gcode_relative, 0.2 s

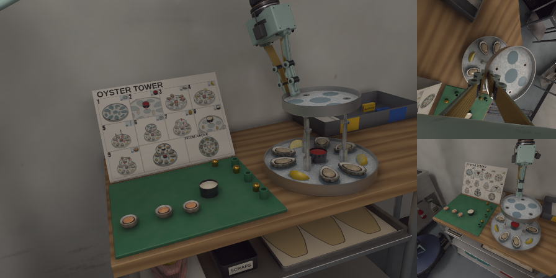R 925 495 229, 13 -36 -92, 30 -87 38, 10. Base. Camera 400 -396 505, 25 89 -38, 95 -31 -9

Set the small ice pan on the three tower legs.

G91 G1 X-0.4 Y-1.0 Z-2.1 A0.5 B0.7 C-0.1 S0.0
